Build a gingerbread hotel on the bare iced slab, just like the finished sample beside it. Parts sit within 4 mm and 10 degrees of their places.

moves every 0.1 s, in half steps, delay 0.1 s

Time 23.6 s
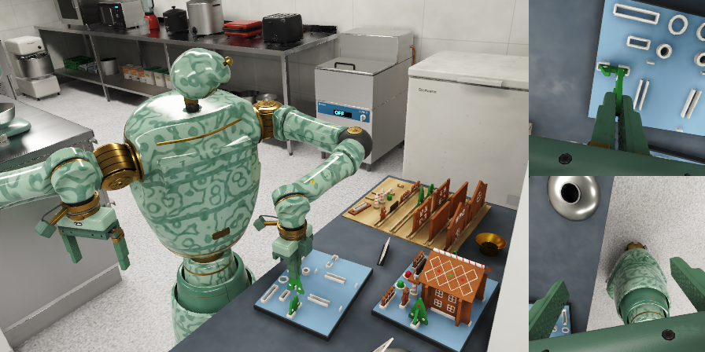C528 R403641430500600500404500529110e336605449 L504686459499600500556500583005e551622515

L498530500
L500510502
L500500502500500498500
hold
L500498500500500500500
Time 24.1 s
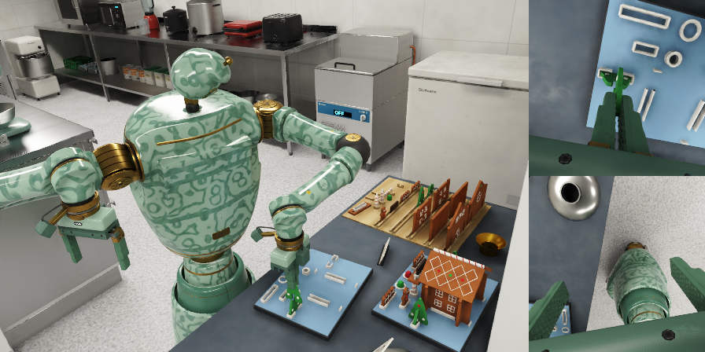C528 R403641430500600500404500529110e336605449 L503691459500600500555500583005e550626514

L500500500
L498504500
L500508500
L500508500498500500500
L500510500
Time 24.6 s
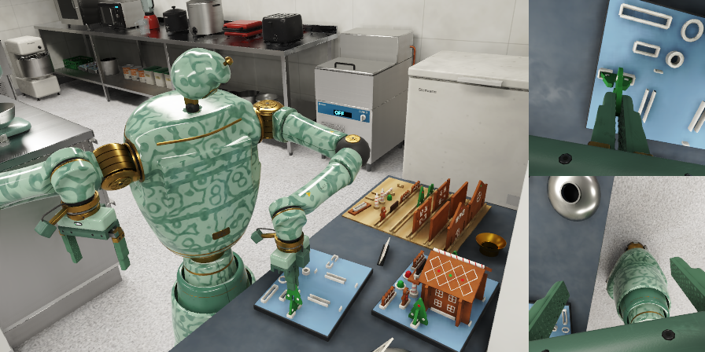C528 R403641430500600500404500529110e336605449 L503692459500600500555500583005e550627514

L500510500
L500508500
L500508500
L500510502
L500510502500500502500
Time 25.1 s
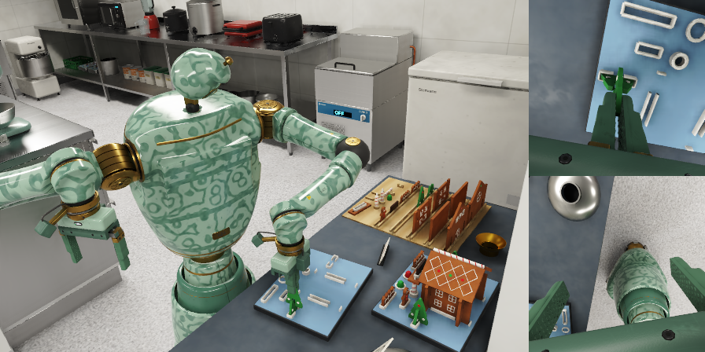C528 R403641430500600500404500529110e336605449 L503695459500600499555501583005e550629514

L500510500
L500510500
L498510500
L498508502
L498508502
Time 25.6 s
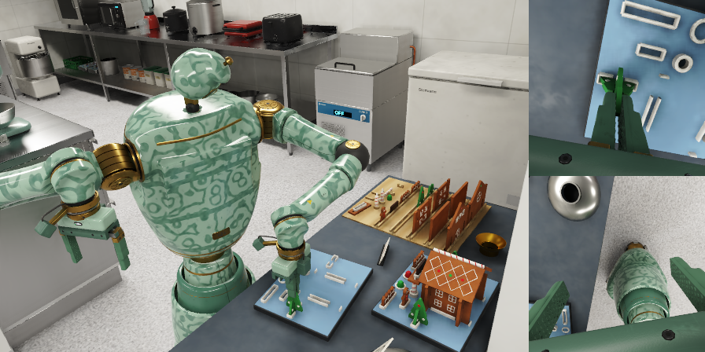C528 R403641430500600500404500529110e336605449 L503698459499600499555501583005e549631514

L500510500
L500510500
hold
hold
hold
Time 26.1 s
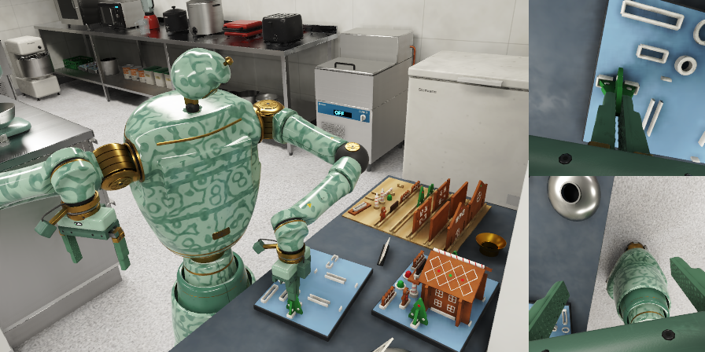C528 R403641430500600500404500529110e336605449 L503700459499600499555501583005e549633514

hold
L500500500500500500512
hold
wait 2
L500494502
L500474502
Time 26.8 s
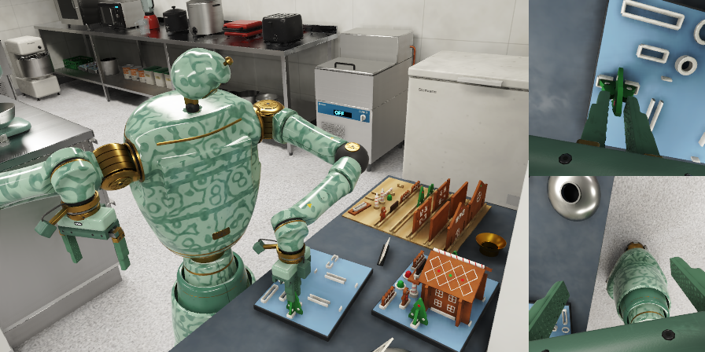C528 R403641430500600500404500529110e336605449 L503700459499600499555501583017e549633514

L503450504
L514430518500506500500
L530424537500512500500e536456535
L550450561500520500500e550476561
L564482579502528500500e558498582
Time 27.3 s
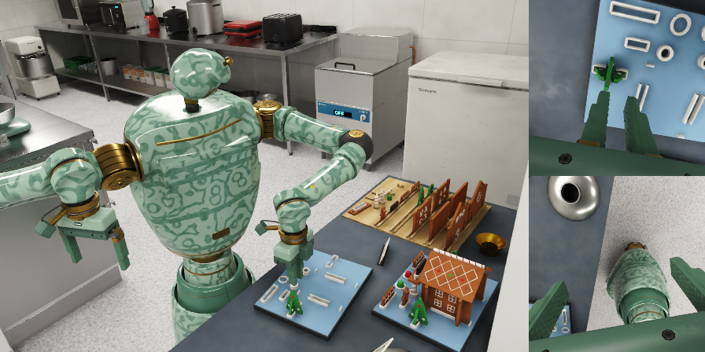C528 R403641430500600500404500529110e336605449 L507687462499600499559501581017e554624518

L569500584502534500500
L569506584502536500504
L564508581502538500500
L561506577502540500504
L558506572502540500500
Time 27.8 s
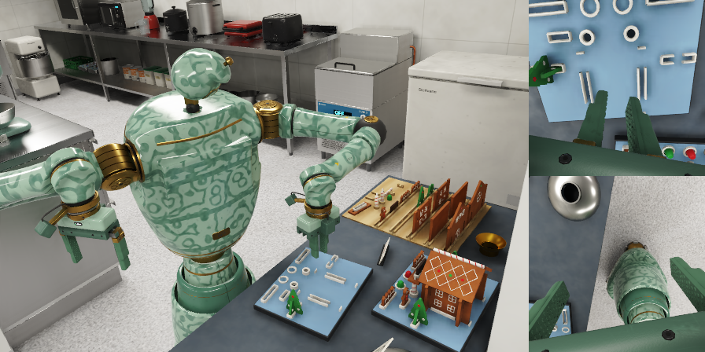C528 R403641430501600500404500529110e336605449 L523685481499600499578501562021e567625542

L556506570500538498500
L553506568500538498500
L553506567502538500500
L552506563502538500500
L552504563502540500500
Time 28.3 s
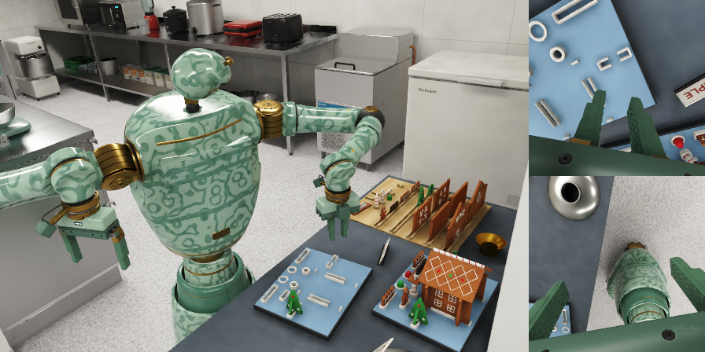C528 R403641430501600500404500529110e336605449 L539687502500600499596500527025e571627567

L551504565502538500500
L549504565500538500500
L551504565500538498500
L552504565500538498500
L551506567500538500500
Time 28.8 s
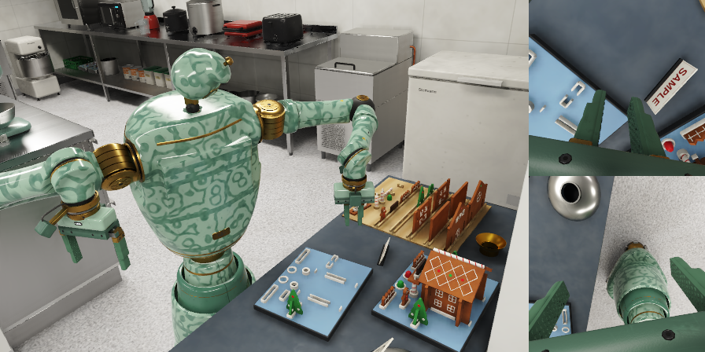C528 R403641430500600500404500529110e336605449 L552688518500600499600500494025e568624590

L554506570502540500500
L556504572502540498500
L559504575500538498500
L562506581500538500500
L563508585500536500500
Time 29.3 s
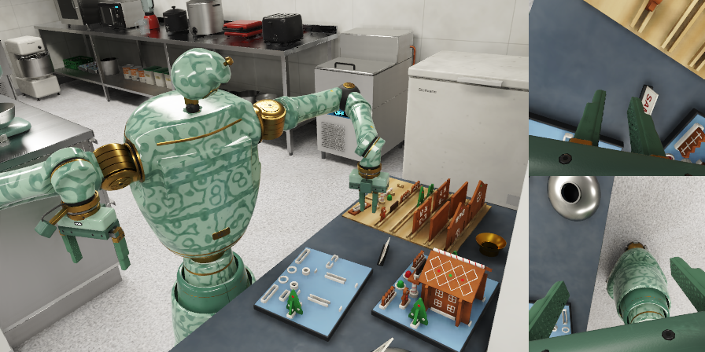C528 R403641430500600500404500529110e336605449 L567690537501600500591499459025e560619609

L562516583500532500500
L557526578500528498500e474494530
L540538553500518498500e487504515
L520544526500508500500
L506528509502504500500
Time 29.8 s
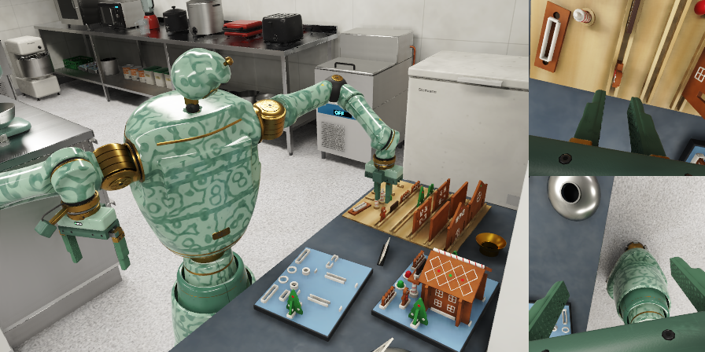C528 R403641430500600500404500529110e336605449 L583695558501600499576499435025e552615620

L500508502
hold
hold
L500514500
L500528500500498500500
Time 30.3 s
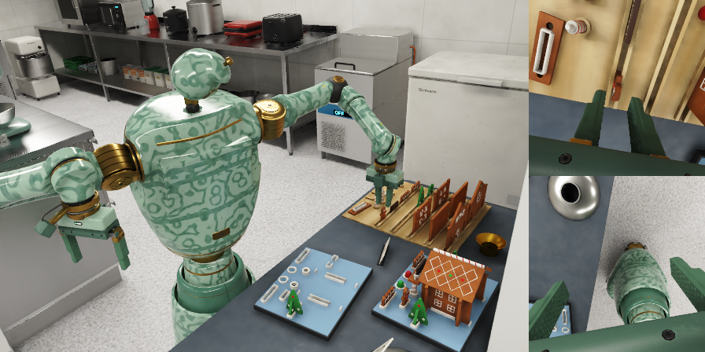C528 R403641430500600500404500529110e336605449 L585700560501600500574499433025e553616619

L500536500
L500538500
L498530502
L498520502
L500510500
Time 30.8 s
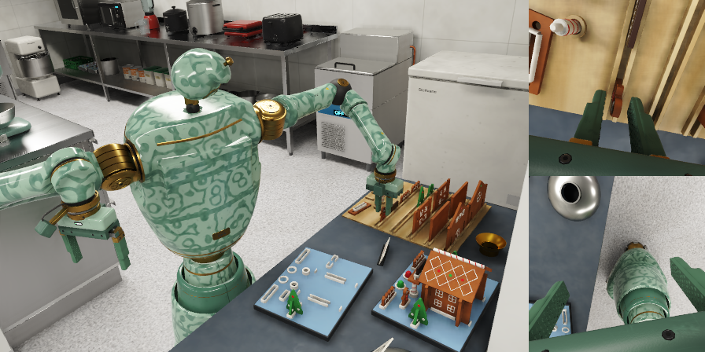C528 R404641430500600500404500529110e336605449 L585709560501600500575499434025e555617616

hold
hold
L500498502500500500497
hold
L500500500500500500497
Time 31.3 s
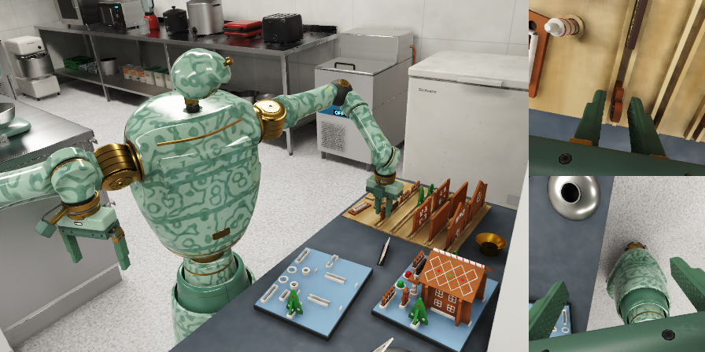C528 R403641430500600500404500529110e336605449 L585710560501600500575499434022e556617615

hold
L498498500500500500497
hold
L500500500500500500497
L500500500
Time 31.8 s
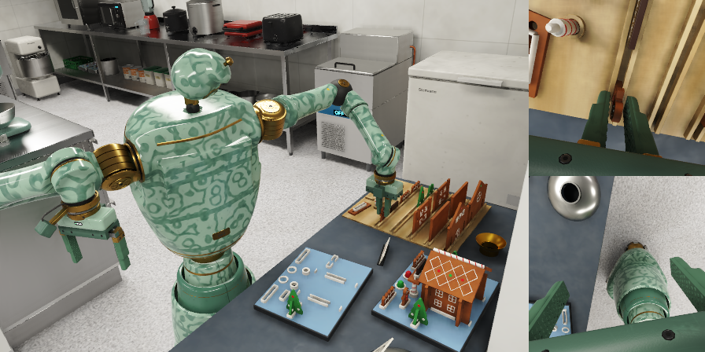C528 R403641430500600500404500529110e336605449 L585710560501600500575499434016e556617615

L500500500500500500497
hold
L500498500500500500497
hold
L500500500500500500497
